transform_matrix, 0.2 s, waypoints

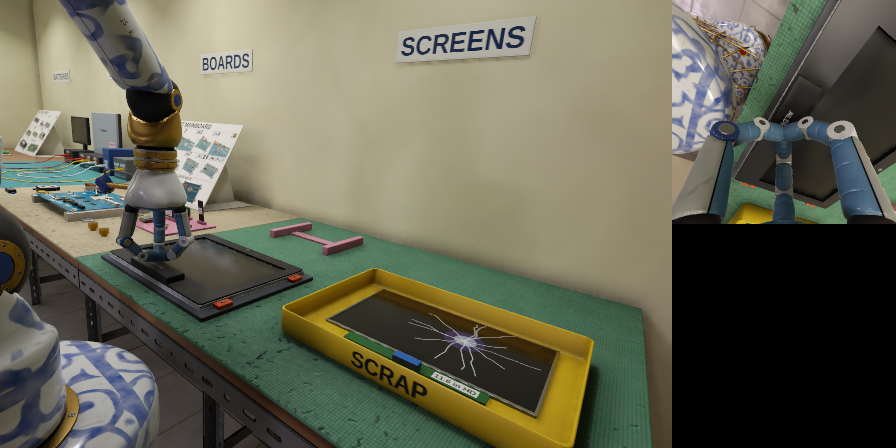R 310 153 28, -1 0 -100, 100 -1 -1, 0, tips 0 -7 132, 6 3 132, -6 3 132. Base. Camera 30 -413 247, 78 59 -23, 62 -78 8
matrix: 0.007 1.000 -0.009 0.310 1.000 -0.007 0.005 0.153 0.004 -0.009 -1.000 0.028; gripper: 0.000; thumb: 0.000 -0.007 0.132; index: 0.006 0.003 0.132; middle: -0.006 0.003 0.132
base: 0.000 0.000 0.000

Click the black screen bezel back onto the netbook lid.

matrix: 0.007 1.000 -0.009 0.310 1.000 -0.007 0.004 0.154 0.004 -0.009 -1.000 0.030; gripper: 0.025; thumb: 0.000 0.015 0.113; index: -0.021 -0.012 0.102; middle: 0.020 -0.012 0.102
